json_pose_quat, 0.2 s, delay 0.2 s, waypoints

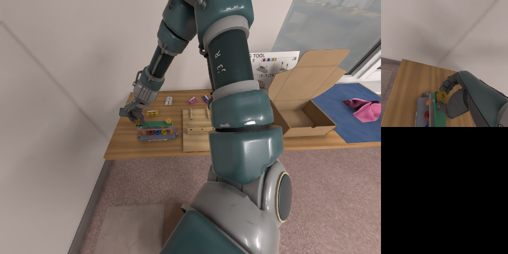R 535 -262 122, 1 1 -100, 99 16 1, 23, tips 16 27 124, 25 65 126, 6 65 125, -10 43 56, -22 42 51. Base. Head -54 50. Camera 87 -86 570, 39 -50 -77, -80 -59 -2
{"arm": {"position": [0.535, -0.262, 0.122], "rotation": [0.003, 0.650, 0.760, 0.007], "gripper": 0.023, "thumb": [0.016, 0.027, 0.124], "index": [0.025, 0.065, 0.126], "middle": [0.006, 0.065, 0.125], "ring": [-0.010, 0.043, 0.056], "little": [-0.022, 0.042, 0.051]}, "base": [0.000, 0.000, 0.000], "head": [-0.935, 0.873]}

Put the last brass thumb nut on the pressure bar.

{"arm": {"position": [0.535, -0.260, 0.122], "rotation": [0.007, 0.645, 0.764, 0.000], "gripper": 0.030, "thumb": [0.016, 0.022, 0.124], "index": [0.025, 0.070, 0.126], "middle": [0.006, 0.070, 0.125], "ring": [-0.011, 0.043, 0.055], "little": [-0.021, 0.041, 0.052]}, "base": [0.000, 0.000, -0.001], "head": [-0.924, 0.872]}
